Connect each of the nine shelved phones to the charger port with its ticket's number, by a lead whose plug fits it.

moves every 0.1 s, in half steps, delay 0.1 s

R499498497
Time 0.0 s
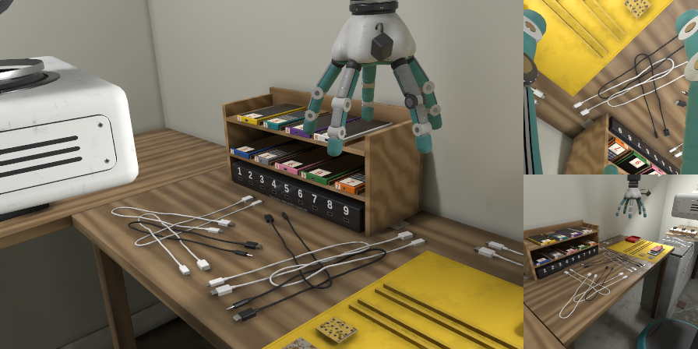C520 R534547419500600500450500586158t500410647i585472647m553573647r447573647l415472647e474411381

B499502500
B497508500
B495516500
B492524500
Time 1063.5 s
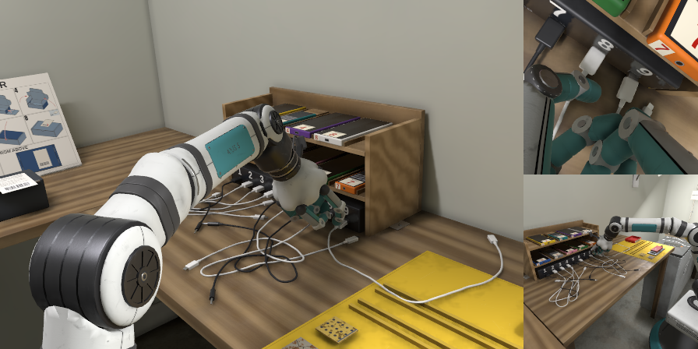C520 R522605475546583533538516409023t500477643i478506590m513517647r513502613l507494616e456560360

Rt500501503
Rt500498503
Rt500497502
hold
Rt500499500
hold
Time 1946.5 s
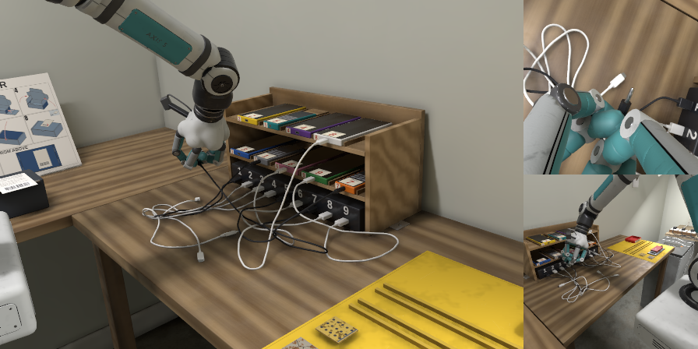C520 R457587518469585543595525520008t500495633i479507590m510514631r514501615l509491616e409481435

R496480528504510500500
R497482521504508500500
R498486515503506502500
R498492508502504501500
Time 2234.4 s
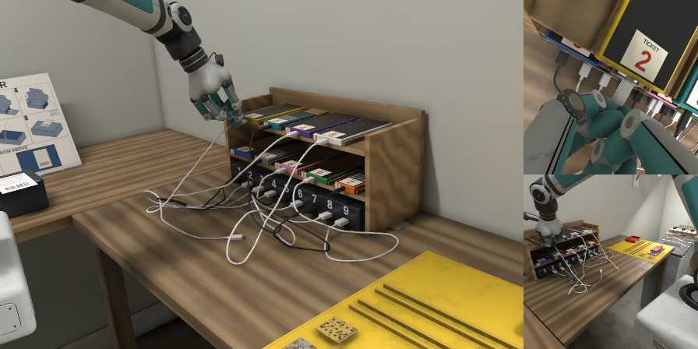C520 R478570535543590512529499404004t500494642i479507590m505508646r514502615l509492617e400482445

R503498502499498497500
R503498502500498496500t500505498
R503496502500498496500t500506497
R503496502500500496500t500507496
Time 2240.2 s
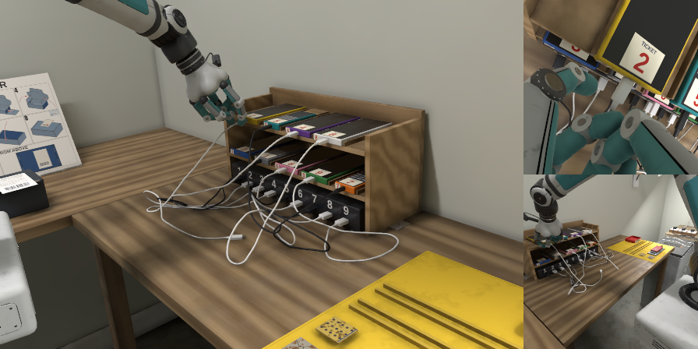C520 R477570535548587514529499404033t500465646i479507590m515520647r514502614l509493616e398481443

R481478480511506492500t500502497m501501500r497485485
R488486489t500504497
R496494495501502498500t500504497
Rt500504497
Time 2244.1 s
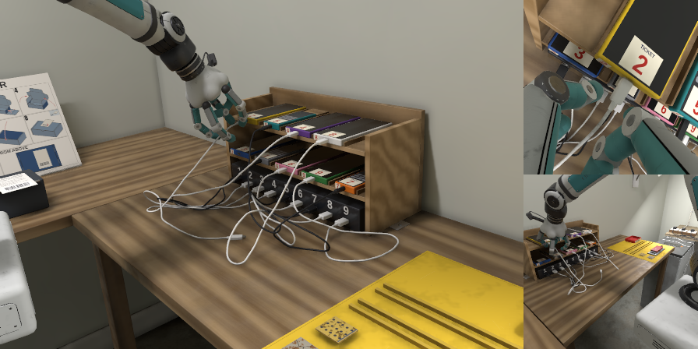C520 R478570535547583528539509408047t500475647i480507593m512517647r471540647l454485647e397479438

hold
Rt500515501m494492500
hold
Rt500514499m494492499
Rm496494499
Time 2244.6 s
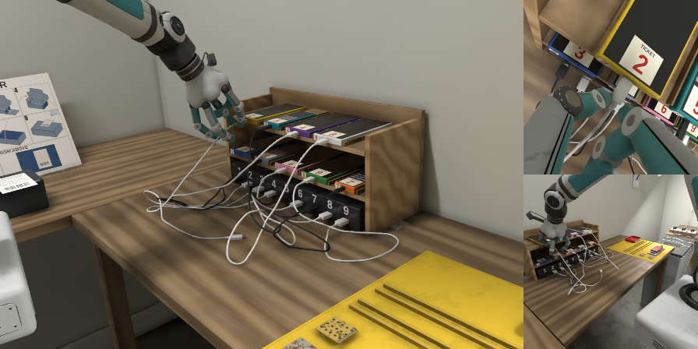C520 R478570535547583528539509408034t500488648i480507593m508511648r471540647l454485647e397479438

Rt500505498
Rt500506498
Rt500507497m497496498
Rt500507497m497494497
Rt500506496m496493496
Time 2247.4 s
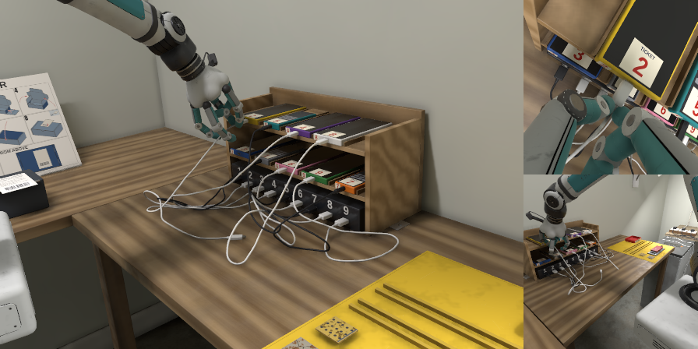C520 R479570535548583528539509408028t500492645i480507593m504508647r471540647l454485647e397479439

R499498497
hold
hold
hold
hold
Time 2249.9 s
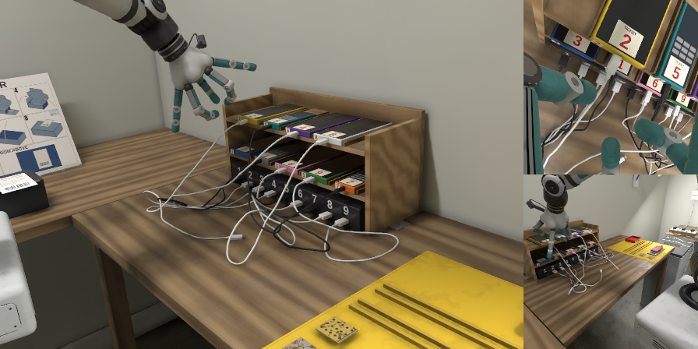C520 R471559529551583521525509404048t500468634i611464631m518524633r481526634l387463629e391476431

R481498432502532505500t500502499
R484506422502532508500t500502501m499499500r500501500
R486508419502532508500t500504499i499500501m497496498r502497498l502501502
R487508420503534506500t500500499i500500499m499500500r500499500l500501500
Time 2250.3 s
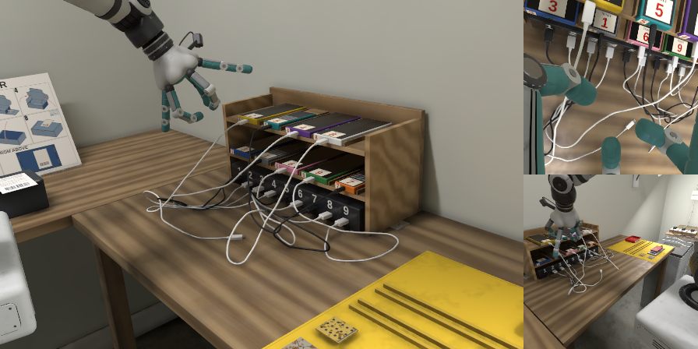C520 R467558515551585510501512401046t500469633i613463629m518524633r482525633l387463629e386474424

R487508420505534507500t500500499m499499499r501498499
R487506420506532506500t500504497i498501501m498497498r503496498l503501502
R486506419504532505500t500499501i502499498m501501501r500500501l499499499
R487508420504532505500t500500501r499501501
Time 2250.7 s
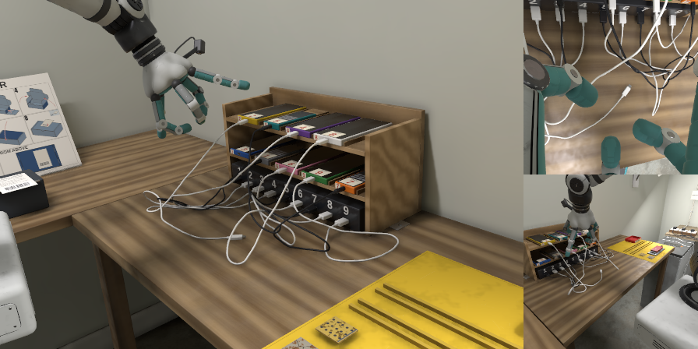C520 R464560495548588500472515405039t500472631i608465633m516521631r484522631l389464631e380472413

R487512420506532506500i504499496
R488516422506532506500i504499496
R489516437504526505500
R493512455503518502500i502499498
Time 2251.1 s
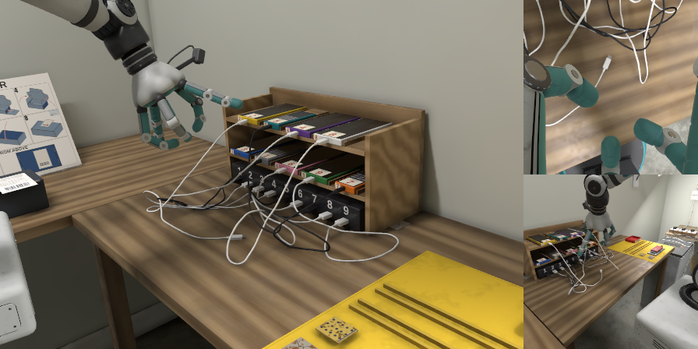C520 R461564478544590493450518415043t500470633i609465633m517524633r483524633l387463629e375472406

R497504476
hold
Ri504499496
hold
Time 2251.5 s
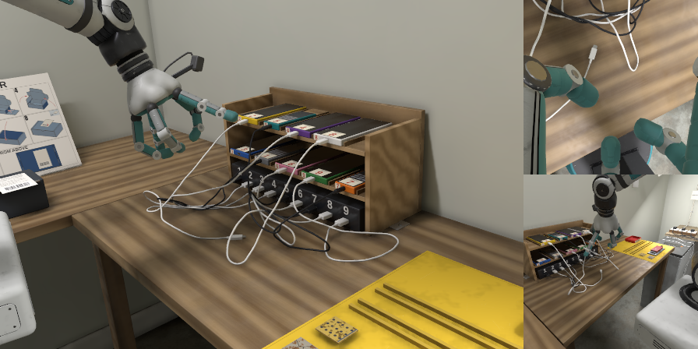C520 R460565473543590492445519418043t500470633i609464633m517524633r483524633l387463629e374472404

hold
hold
R501500498
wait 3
R501498498i500500499r504495503l502501502
Ri489504509l515505512
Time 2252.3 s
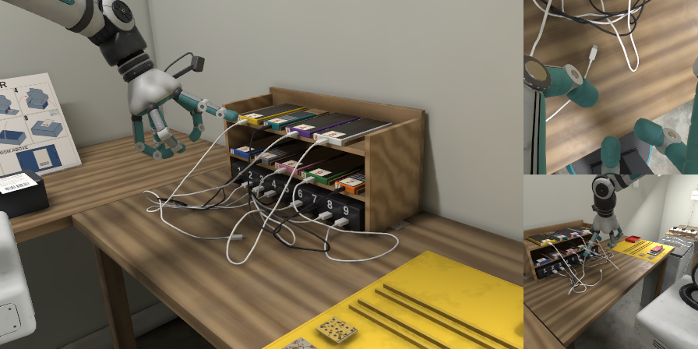C520 R460565474543590492446519418043t500470633i609465633m517524633r483523633l387463629e374472405

Ri490503508r503496504l516505513
Ri479507513r500500505l521507514
Ri478507512r498503505l522507512
Ri477507511r497504505l523507511
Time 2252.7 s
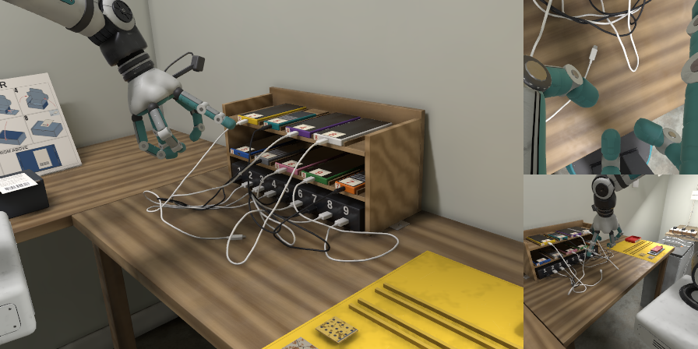C520 R461565474543590492446519418041t500470633i589471647m517524633r485521639l409471645e374472405

Ri476508508r497505505l523508508
Ri476508506r497505505l524508506
Ri475508504r497504504l521507504
Ri475508502l517506502
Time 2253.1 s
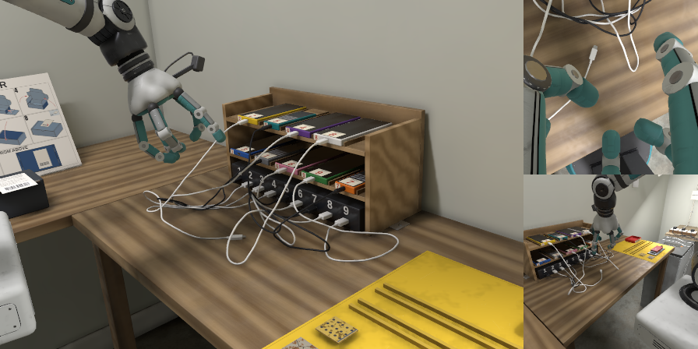C520 R461565474543590492446519418045t500471633i561480656m517524633r481527645l437480654e374472405

Ri475508500l513504500
Ri476508498l509503499
Ri476508496l508502498
Ri476508494l507502498
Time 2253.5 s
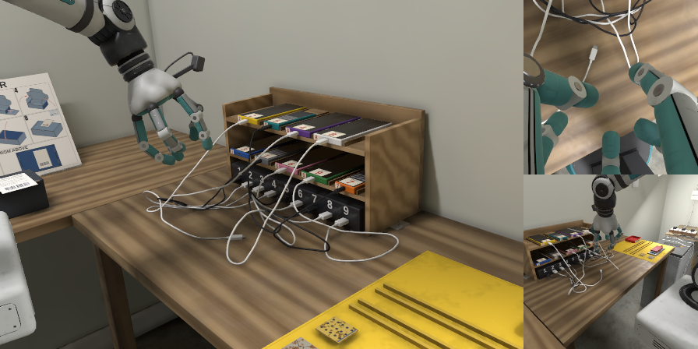C520 R461565474543590492446519418046t500470633i535489655m517524633r480528646l450484654e374472405

Ri477507492l508502498
Ri478507490l508503497
Ri479507488l507502497
Ri480507486l506502497
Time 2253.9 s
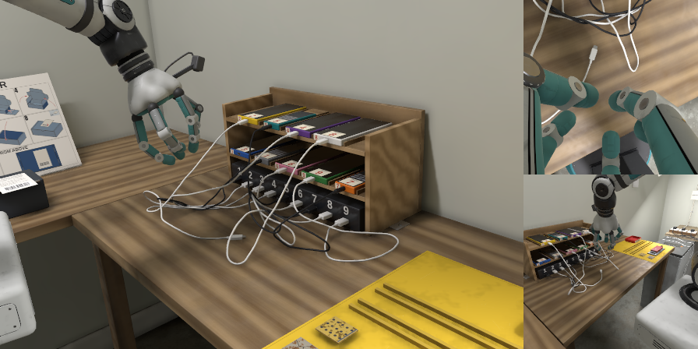C520 R461565474543590492446519418046t500470633i504499644m517524633r480528646l461487650e374472405

Ri481506485l506502496
Ri485505486
Ri490503488l503501498
Ri494502491
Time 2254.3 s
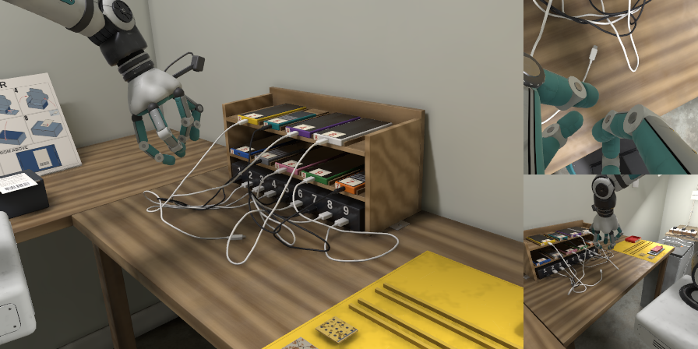C520 R461565474543590492446519418046t500470633i486505629m517524633r480528646l466489647e374472405

Ri497501492
Ri497501493
Ri498501493
Ri498500493
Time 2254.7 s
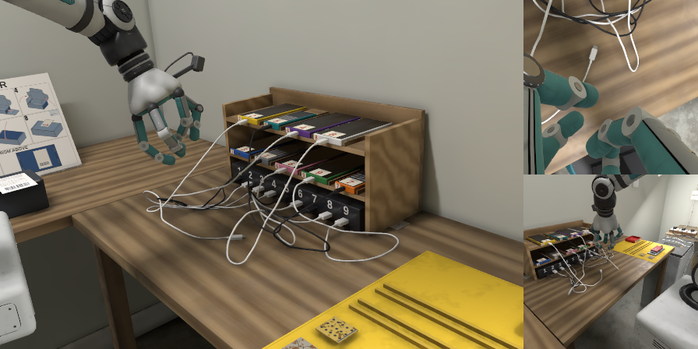C520 R461565474543590492446519418046t500470633i481506618m517524633r480528646l467489647e374472405

Ri499500493
Ri499500493
Ri499500493
Ri500500492
Ri500500492
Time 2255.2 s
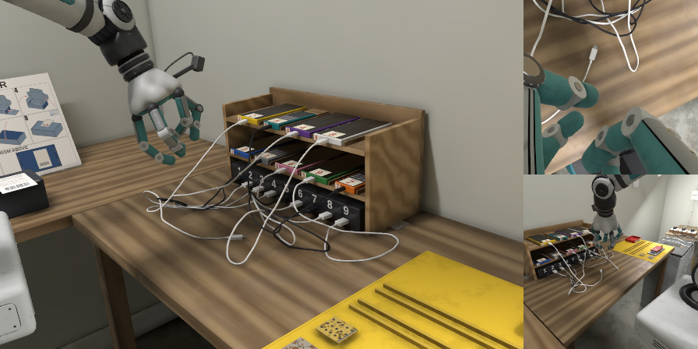C520 R461565474543590492446519418046t500470633i479507607m517524633r480528646l467489647e374472405

Ri500500492
Ri501500492
Ri501500493
Ri501500494
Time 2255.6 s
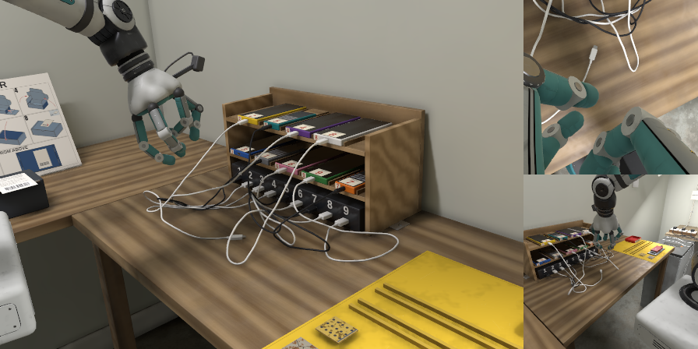C520 R461565474543590492446519418046t500470633i480507596m517524633r480528646l467489647e374472405

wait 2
Rr505493501l508503500
Rr506492502l510503502
Rr512483491l519506492
Rr512483490l520507490
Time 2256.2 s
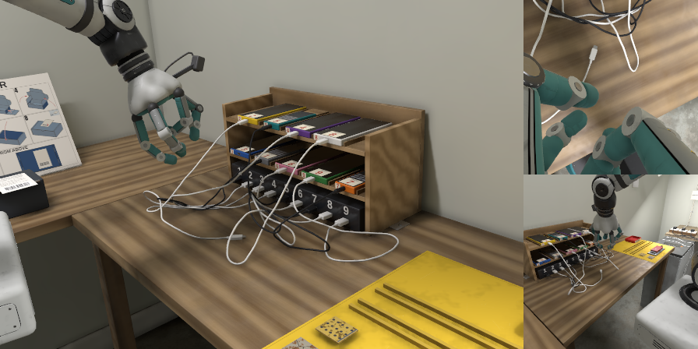C520 R461565474543590492446519418041t500470633i480507593m517524633r484522648l474491648e374472405

Rr512483489l520507489
Rr511485487l518506487
Rr510485486l517506486
Rr508485485l516507485
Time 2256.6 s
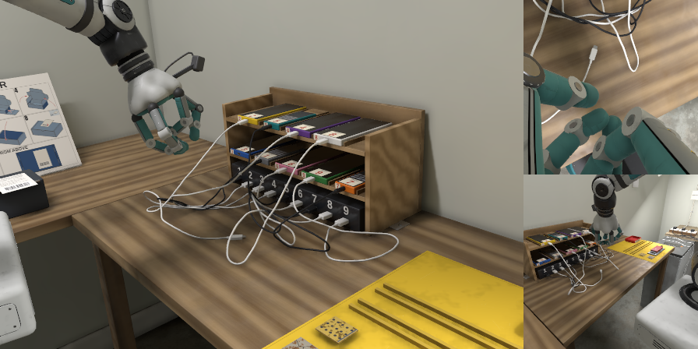C520 R461565474543590492446519418027t500470633i480507593m517524633r500506635l496495635e374472405

Rr506485484l514509484
Rr504484484l513510484
Rr502484484l512511484
Rr501484484l511512483
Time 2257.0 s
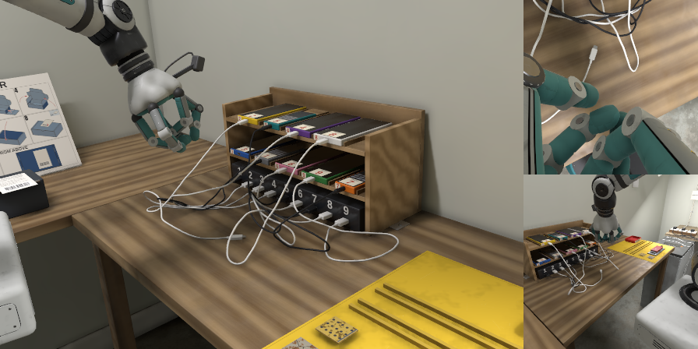C520 R461565474543590492446519418030t500471633i480507593m517524633r510502626l506493627e374472405

Rr500484483l510513483
Rr499484483l509514483
Rr499484483l509514483
Rr498484483l508514483
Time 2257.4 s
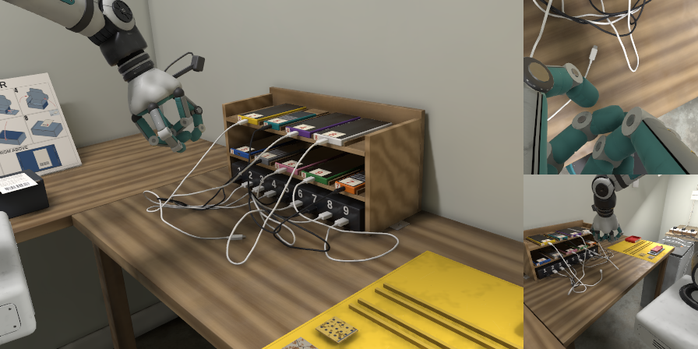C520 R461565474543590492446519418032t500470633i480507593m517524633r513501620l510492621e374472405

Rr498484483l508514483
Rr498484483l508514483
Rr497484483
Rr497484483l507514483
hold
Rr497484483
Rr498487488l506512488
hold
Rr498487488l506512488
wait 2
Rm496494502
hold
Rm493490495
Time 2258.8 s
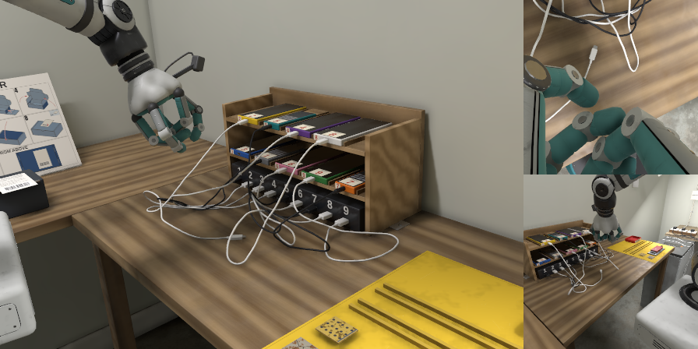C520 R461565474543590492446519418031t500470633i480507592m516522634r515501617l511491618e374472405

Rm492489492
Rm492490491
Rm493490491
Rm493490490r497488488
Rm492491490r497488488l506512488
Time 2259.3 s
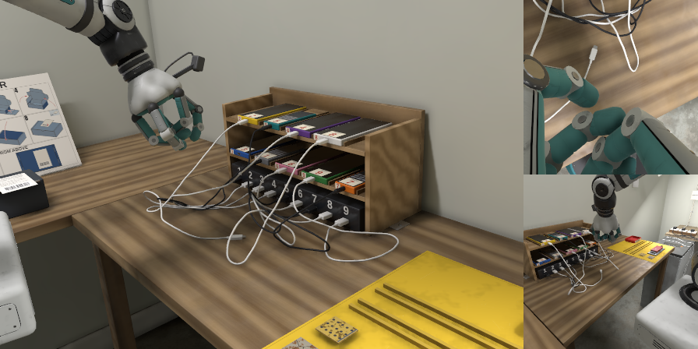C520 R461565474543590492446519418024t500470633i480507592m510512630r515500616l511491617e374472405

Rm492491490r497488488l505512488
Rm492491490r497488488l505512488
Rr497488488l505512488
Rm492491490r497488488l505512488
R502502497r497488488
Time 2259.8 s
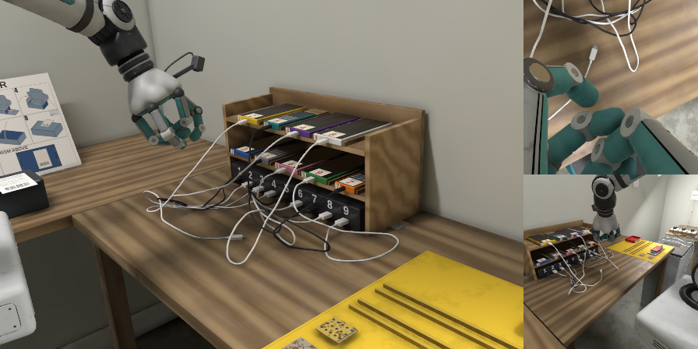C520 R461565474543590492446519418023t500470633i479507591m509510630r514500615l510490616e374472405

R505514498l505512488
R509530500500498500500m492491490r497488488
R515550502499494497500
R521566503500492496500l505512488
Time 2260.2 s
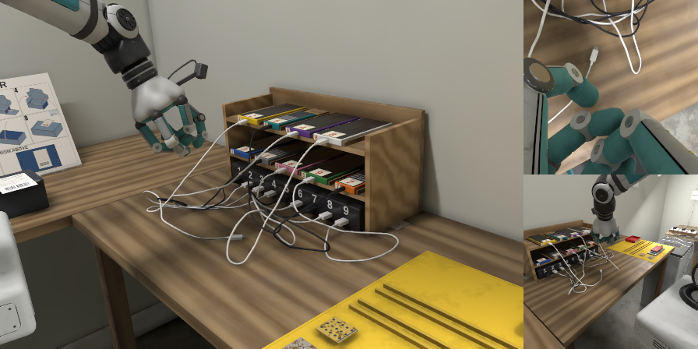C520 R463572474544589492447519417022t500470633i479506591m508509630r514500615l510490616e377472408

R521570503500492496500r497488488
R521570503500492496500m492491490
R521570503501492494500m492491489r497488487l505512488
R521570503501492494500
